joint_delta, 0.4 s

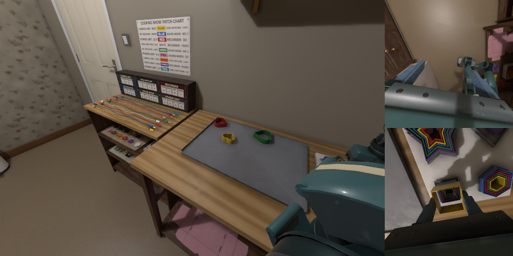R joints 91 137 -93 101 -90 88 28, 70 -647 75, 1 1 -100, -90 -44 -1, 59. L joints 8 114 13 104 119 -103 19, 332 434 296, 0 0 -100, 0 -100 0, 110. Torso joints 322. Base. Head -32 33. Camera 105 -47 470, 71 -44 -55, -53 -85 0

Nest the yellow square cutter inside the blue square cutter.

R502499487499496489500490 B500500500
